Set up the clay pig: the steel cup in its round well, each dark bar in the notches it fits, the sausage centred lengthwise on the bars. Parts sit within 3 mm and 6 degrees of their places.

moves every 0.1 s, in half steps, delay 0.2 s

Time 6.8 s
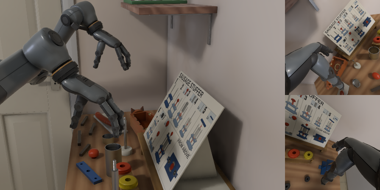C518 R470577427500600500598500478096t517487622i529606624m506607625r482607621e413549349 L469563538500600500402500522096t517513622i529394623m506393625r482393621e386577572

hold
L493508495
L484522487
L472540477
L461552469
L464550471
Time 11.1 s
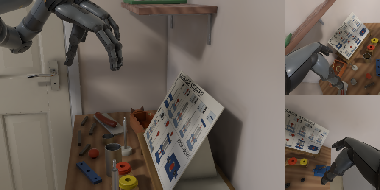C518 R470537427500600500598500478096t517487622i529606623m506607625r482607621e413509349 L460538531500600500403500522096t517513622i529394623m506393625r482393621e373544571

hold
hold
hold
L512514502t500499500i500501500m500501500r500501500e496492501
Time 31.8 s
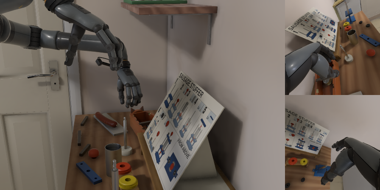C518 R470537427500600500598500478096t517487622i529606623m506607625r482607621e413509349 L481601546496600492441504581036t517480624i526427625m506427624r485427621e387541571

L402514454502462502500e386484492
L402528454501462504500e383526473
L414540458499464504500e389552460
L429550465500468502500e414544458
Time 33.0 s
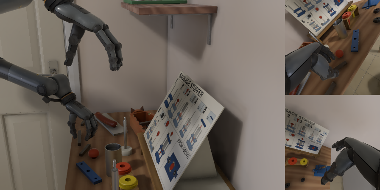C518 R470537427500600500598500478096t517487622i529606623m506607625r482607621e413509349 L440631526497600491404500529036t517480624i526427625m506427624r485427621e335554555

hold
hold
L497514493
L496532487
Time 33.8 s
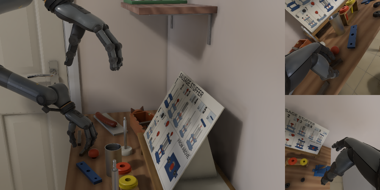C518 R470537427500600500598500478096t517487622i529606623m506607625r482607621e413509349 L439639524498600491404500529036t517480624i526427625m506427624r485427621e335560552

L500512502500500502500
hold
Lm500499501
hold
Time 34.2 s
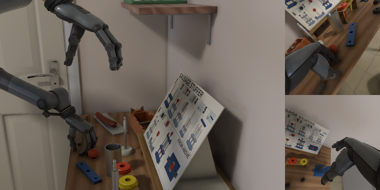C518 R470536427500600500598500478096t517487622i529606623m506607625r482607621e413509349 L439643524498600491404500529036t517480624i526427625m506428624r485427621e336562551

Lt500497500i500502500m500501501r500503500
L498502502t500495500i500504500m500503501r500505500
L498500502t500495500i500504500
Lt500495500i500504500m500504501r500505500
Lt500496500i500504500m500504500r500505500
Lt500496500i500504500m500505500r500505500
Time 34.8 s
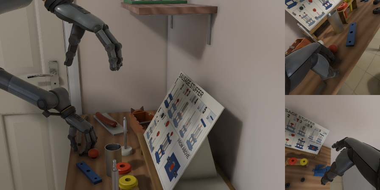C518 R470537427500600500598500478096t517487622i529606623m506607625r482607621e413509349 L439642524497600491404500529030t517476624i526430625m506429624r485431621e336562551

Lt500496500i500504500m500505500r500505500
Lt500496500i500504500m500505500r500505500
Lt500496500i500505500m500504500r500505500
Lt500496500i500505500m500505500r500505500
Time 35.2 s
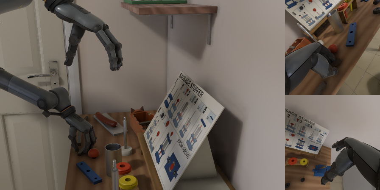C518 R470537427500600500598500478096t517487622i529606623m506607625r482607621e413509349 L439642524497600491404500529020t517471624i525435625m506434624r486437621e336562551

Lt500495500i500505500m500504500r500505500
Lt500498500i500505500m500504500r500505500
Lt500500499i500500499m500504501r500501500
Lt500500499i500499499m500504500
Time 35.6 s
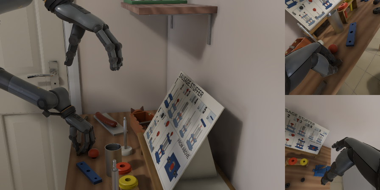C518 R470537427500600500598500478096t517487622i529606623m506607625r482607621e413509349 L439642524497600491404500529011t517467624i525440625m506440624r487443621e336562551

Lm500505500
Lt500495499i500503500m500500499r500501499
Lt500489497i499506499m500501499r500502499
Lt501483495i499509497m500502498
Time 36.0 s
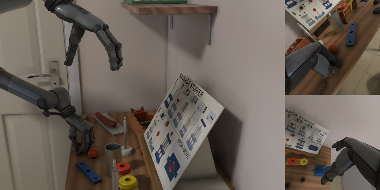C518 R470537427500600500598500478096t517487622i529606623m506607625r482607621e413509349 L439642524497600491404500529011t517469624i525439624m506443625r487443621e336562551

Lt501483495i499509497m500504499
L500498500t502484495
L502482500r500502499
L507462505500496500500t502485495m500504498
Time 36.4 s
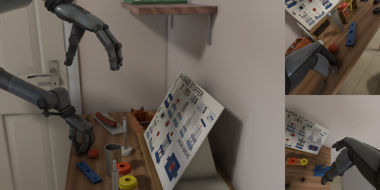C518 R470537427500600500598500478096t517487622i529606623m506607625r482607621e413509349 L439642524497600491404500529008t517466623i525441624m506442624r487444621e336562551

L522442522502478500500
L542430540502456502500
L556438552501440504500
L563452558503432505500
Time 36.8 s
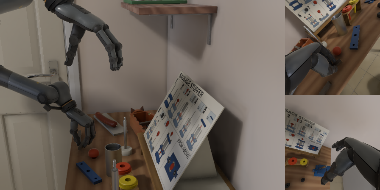C518 R470537427500600500598500478096t517487622i529606623m506607625r482607621e413509349 L441635527497600491402499522008t517466623i525441625m506442624r487444620e334561550

L563466558503428505500
L561474555503428505500
L558478553501428506500
L556482550501428506500
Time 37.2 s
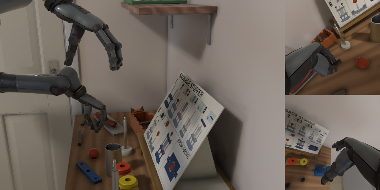C518 R470537427500600500598500478096t517487622i529606623m506607625r482607621e413509349 L454623538498600491404496473008t517466623i525441625m506442624r487444620e341575540

L556486550501428504500
L558486551501426504500e611530481
L560488551499428506500e618520486
L560490553499428506500e622508487
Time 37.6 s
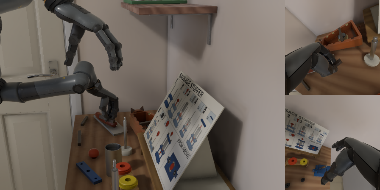C518 R470537427500600500598500478096t517487622i529606623m506607625r482607621e413509349 L467619550500600490432493427008t517466623i525441625m506442624r487444620e361587532

L562492553499428504500e624494485
L565492558499428504500e628480488
L571496561497430504500e631464495
L572498563498436502500
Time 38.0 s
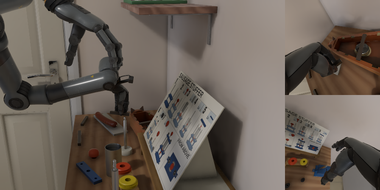C518 R470536427500600500598500478096t517487622i529606623m506607625r482607621e413509349 L480617562502599488482489402008t517466623i525441625m506442624r487444620e387589529

L563502558500448502500
L551506545500464500500
L535510533500478500500
L521512520500490498500
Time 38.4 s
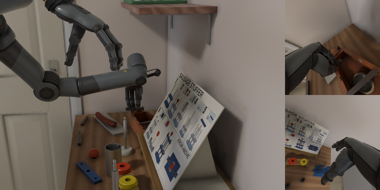C518 R470537427500600500598500478096t517487622i529606623m506607625r482607621e413509349 L495617575506599487529486405008t517466623i525441625m506442624r487444620e414579527

L510508510
hold
hold
hold
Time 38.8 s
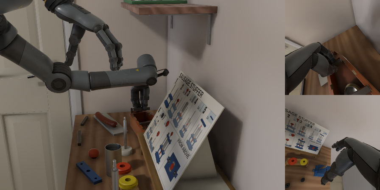C518 R470537427500600500598500478096t517487622i529606623m506607625r482607621e413509349 L500619580507599487539486409008t517466623i525441625m506442624r487444620e422572528

L500508498510506502500
L503516496518512503500
L501518496512510502500
L500516498
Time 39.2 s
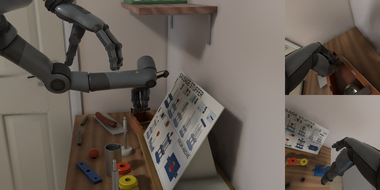C518 R470537427500600500598500478096t517487622i529606623m506607625r482607621e413509349 L501620580506599492536490407008t517466623i525441625m506442624r487444620e422573527

L500514500
L502510502500498500500
L503506505500492498500
L503504507503490496500
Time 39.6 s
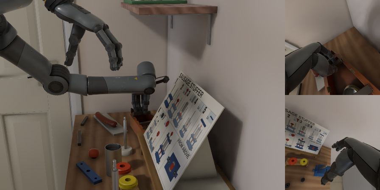C518 R470537427500600500598500478096t517487622i529606623m506607625r482607621e413509349 L501624580506600496534494406008t517466623i525441625m506442624r487444620e421574527

L503502505503494494500
L500504502505502493500
L497504504505512495500
L495504503504516499500
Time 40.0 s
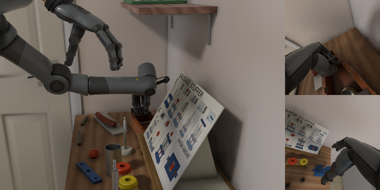C518 R470537427500600500598500478096t517487622i529606623m506607625r482607621e413509349 L502625581509600498538494408008t517466623i525441625m506442624r487444620e422573526

L496506499508510501500
L499506496512502502500
L499504494516500503500
L501502492515500505500t502486496i499510497r500501500
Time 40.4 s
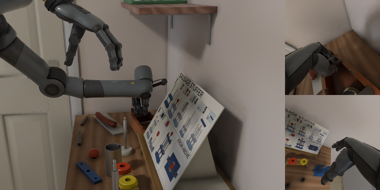C518 R470537427500600500598500478096t517487622i529606623m506607625r482607621e413509349 L501626581510599502530499405008t517466623i525441625m506443624r487445620e417576527

L501502494510498504500
hold
hold
L498502498t501490497i499508497m500503499
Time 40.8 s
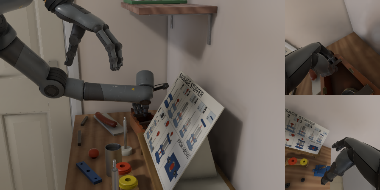C518 R470537427500600500598500478096t517487622i529606623m506607625r482607621e413509349 L501626580508599511531509405008t517466623i525441625m506442624r487444621e418577526

Lt500496499i500503499m500501500r500501500
L501502496t500501500i500499500m500499500r500499500
L501502494t500501500i500499500m500499500r500498500
Lt500502500i500499500m500498500r500498500
L501502494t500503500i500499500m500498500r500498500
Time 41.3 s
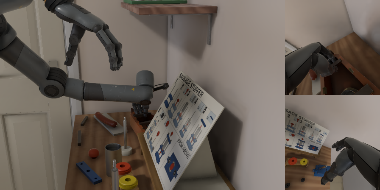C518 R470537427500600500598500478096t517487622i529606623m506607625r482607621e413509349 L501626580508599511531508405011t517467623i525439625m506441625r487443621e418577526

Lt500506500i501495499m500494499r499493500
L500498498i501495499m500493499r499491500
L498482500i500495499
L493462503500498500500i500498499m500498500
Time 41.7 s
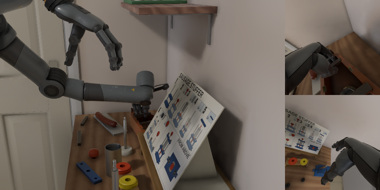C518 R470537427500600500598500478096t517487622i529606623m506607625r482607621e413509349 L501626579507599511531508405021t517472623i525434625m506435624r486436621e418577525

L468446511500482500500i500501500r500499500
L438442520498464500500
L414458528496448499500r500501500
L401482531496434499500
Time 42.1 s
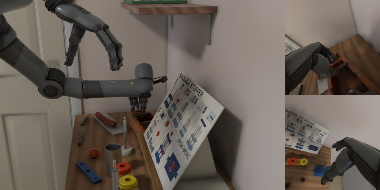C518 R470537427500600500598500478096t517487622i529606623m506607625r482607621e413509349 L497617580507599511539508408024t517473623i525432624m506433624r486432621e416577526

L397498531496428499500
L401508531496426497500e500504488
L399514531496426497500e518502465
L395520530498430498500e524502457
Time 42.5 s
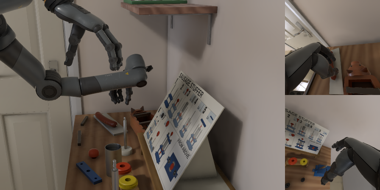C518 R470537427500600500598500478096t517487622i529606623m506607625r482607621e413509349 L475614587504599510578504437024t517473623i525433624m506433624r486433621e413579527

L390530527498444500500e503508472
L389534529500458500500e484514485
L389536531500476500500e479520478
L393540532e481520472
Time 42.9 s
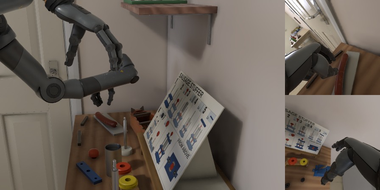C518 R470537427500600500598500478096t517487622i529606623m506607625r482607621e413509349 L453619594502600509598500479024t517473623i525433624m506433624r486433621e415581521

L406542526e473520479
L426540519
L449536513
L470528509
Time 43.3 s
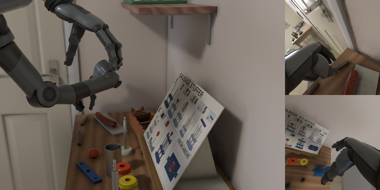C518 R470537427500600500598500478096t517487622i529606623m506607625r482607621e413509349 L431628601502600509599499486024t517473623i525433624m506433624r486433621e410585516

L487516504
hold
L500500498
hold
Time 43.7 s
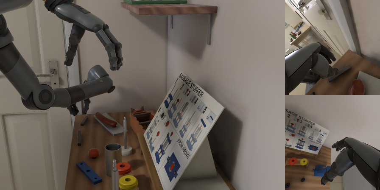C518 R470537427500600500598500478096t517487622i529606623m506607625r482607621e413509349 L426633603502600509599499486024t517473623i525433624m506433624r486433621e406587516

L502502500
L514516498
L529530495
L525536496500498502500
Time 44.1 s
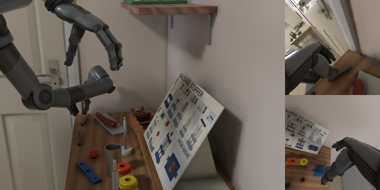C518 R470537427500600500598500478096t517487622i529606623m506607625r482607621e413509349 L426633603502600509599500486024t517473623i525433624m506433624r486433621e406587516

L513536498
L504530499
L500522500
L498512500
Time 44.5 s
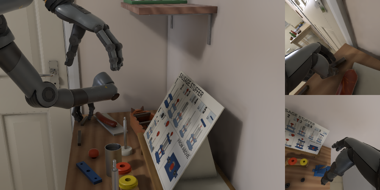C518 R470537427500600500598500478096t517487622i529606623m506607625r482607621e413509349 L430641602500600509599501487024t517473623i525433624m506433624r486433621e408585518

hold
Lm500500501
Lt500497500i500501500
Lt500493499i500503499m500501500r500505500
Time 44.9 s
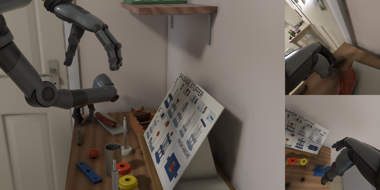C518 R470537427500600500598500478096t517487622i529606623m506607625r482607621e413509349 L431642602501600510599500487024t517473623i525433624m506433624r486433621e408585518

L500504500t501488497i500506498m500502499
L500500500500500500500t501485496i499508498m500504499
Lt501489497r500502500
Li500505499r500502500
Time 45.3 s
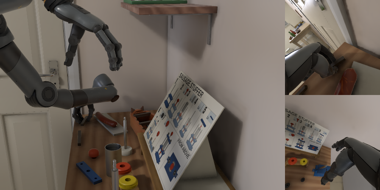C518 R470537427500600500598500478096t517487622i529606623m506607625r482607621e413509349 L430642602501600509599500487014t518466622i525437623m506434623r486437621e408585518

Lt501493498i500506499m500502500r500503499
Lt501492498i499507499m500502500r500504499
Lm500503500
Lt501491497i499507498
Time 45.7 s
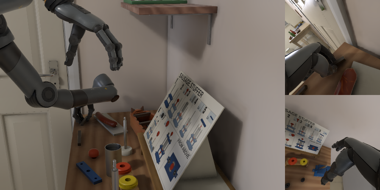C518 R470537427500600500598500478096t517487622i529606623m506607625r482607621e413509349 L430642602501600509599500487010t518464622i525438624m506437623r486438621e408585518

Lt501490497i499508498
Lt501489497
hold
Li499508497m500503499
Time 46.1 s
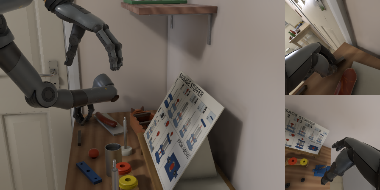C518 R470537427500600500598500478096t517487622i529606623m506607625r482607621e413509349 L430642602501600510599500487009t517464622i525439624m506438624r486439621e408585518

L500496500t501488496i499509497
L502480500
L510458502500504500500
L536436504498518498500
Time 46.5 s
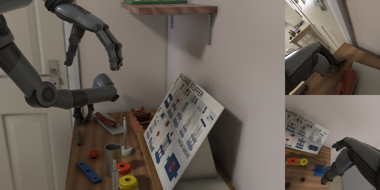C518 R470537427500600500598500478096t517487622i529606623m506607625r482607621e413509349 L430641602501600509599500487009t517464623i525439624m506439624r486439621e408585518

L564424503497534495500
L589428501493550495500
L604438496491562494500
L610448487491568494500
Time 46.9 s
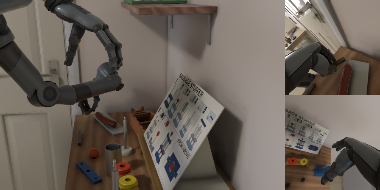C518 R470537427500600500598500478096t517487622i529606623m506607625r482607621e413509349 L441627603505600507595498469009t517464623i525439624m506439624r486439621e410584517

L614454477491570494500
L613462467491566494500
L613468457491560494500
L609478446492546497500
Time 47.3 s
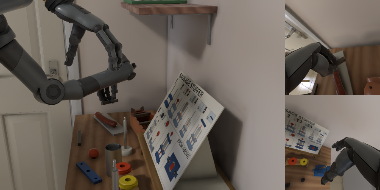C518 R470537427500600500598500478096t517487622i529606623m506607625r482607621e413509349 L469615597509599495562490422009t517464623i525439624m506439624r486439621e417581516

L607484435494530499500
L601496424496516499500
L591506421
L574524426
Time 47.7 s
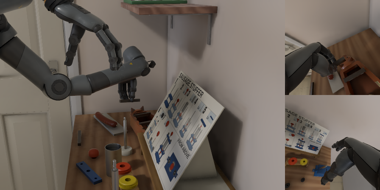C518 R470537427500600500598500478096t517487622i529606623m506607625r482607621e413509349 L489611585508599489541487410009t517464623i525439624m506439624r486439621e423576513

L554536436
L530540458500500498500
L513536482
L503522496
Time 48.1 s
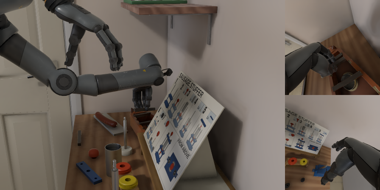C518 R470537427500600500598500478096t517487622i529606623m506607625r482607621e413509349 L504617569508599488540486410009t517464623i525439624m506439624r486440621e431571508

L500506500
hold
hold
L498504500502498498500
L500510502503496496500
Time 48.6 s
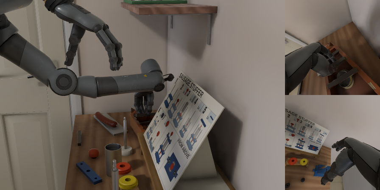C518 R470537427500600500598500478096t517487622i529606623m506607625r482607621e413509349 L505621568508599488540486410009t517464623i525439624m506439624r486440621e431571507

L502512502500496498500
L502510502500496498500
L503506505502494498500
L503504507503492496500
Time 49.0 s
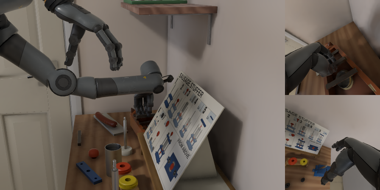C518 R470537427500600500598500478096t517487622i529606623m506607625r482607621e413509349 L505623568510599490542486410009t517464623i525439624m506439624r486440621e431571508

L501502504503496494500
L500506502503502492500
L498504502503510496500t502487496r500501500
L498502502504514501500
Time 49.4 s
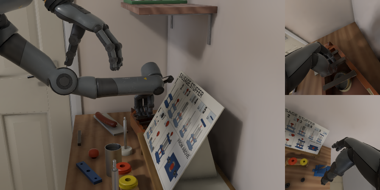C518 R470537427500600500598500478096t517487622i529606623m506607625r482607621e413509349 L505624569513599492545487412009t517464623i525440624m506439624r486439621e430572508

L498506500508508501500
L499506496514502502500
L499504494515500505500
L499504494515498505500
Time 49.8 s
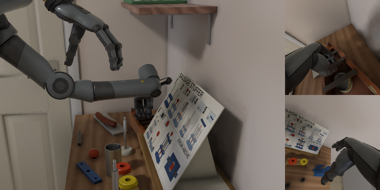C518 R470537427500600500598500478096t517487622i529606623m506607625r482607621e413509349 L505625570514599495539490409009t517464623i525439624m506439624r486439621e428574507

hold
L500502498504500501500
hold
hold
